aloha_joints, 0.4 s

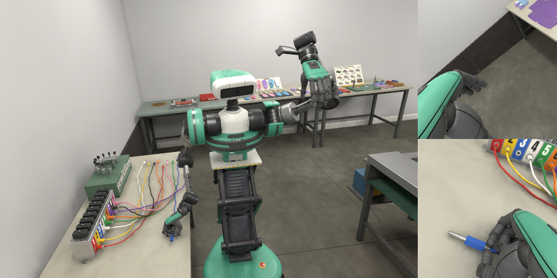R joints -29 14 1 118 -28 -80 114, 293 -382 814, 34 -4 -94, -11 -99 0, 0, tips 18 36 104, 19 57 105, 6 43 72, -10 40 64, -21 39 57. L joints 128 45 -65 87 88 -115 41, 407 223 1500, 0 0 -100, -100 0 0, 96, tips 15 12 123, 21 -106 124, 4 -106 125, -13 -107 122, -28 -104 102. Torso joints 371. Base. Camera 1262 -183 1766, -91 3 -40, 7 99 -9
[2.231, 0.792, -1.131, 1.514, 1.540, -2.007, 0.714, 1.00, 0.015, 0.012, 0.123, 0.021, -0.106, 0.124, 0.004, -0.106, 0.125, -0.013, -0.107, 0.122, -0.028, -0.104, 0.102, -0.510, 0.251, 0.023, 2.063, -0.488, -1.388, 1.985, 0.00, 0.018, 0.036, 0.104, 0.019, 0.057, 0.105, 0.006, 0.043, 0.072, -0.010, 0.040, 0.064, -0.021, 0.039, 0.057, 0.371, 0.000, 0.000, 0.000]

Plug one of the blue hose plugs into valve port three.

[2.232, 0.791, -1.131, 1.512, 1.539, -2.007, 0.714, 1.00, 0.015, 0.012, 0.123, 0.021, -0.106, 0.124, 0.004, -0.106, 0.125, -0.013, -0.107, 0.122, -0.028, -0.104, 0.102, -0.511, 0.251, 0.026, 2.073, -0.485, -1.395, 1.977, 0.00, 0.020, 0.056, 0.094, 0.022, 0.040, 0.095, 0.006, 0.043, 0.067, -0.010, 0.040, 0.059, -0.020, 0.039, 0.055, 0.371, 0.000, 0.000, 0.000]
